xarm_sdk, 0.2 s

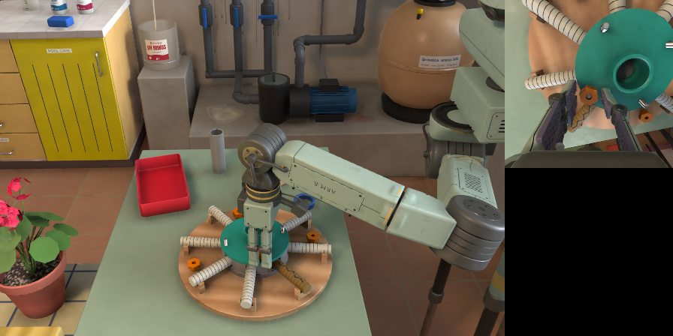R 651 217 87, 0 0 -100, -25 -97 0, 37. Base. Camera 626 929 775, 5 -83 -56, -100 -4 -2
arm.set_servo_cartesian([650.9, 217.0, 87.3, -179.9, -0.2, -14.2])
arm.set_gripper_position(265)
base.move(0.0, 0.0, 0.0)

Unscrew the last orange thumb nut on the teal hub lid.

arm.set_servo_cartesian([650.9, 217.0, 87.2, -179.9, -0.3, -14.2])
arm.set_gripper_position(145)
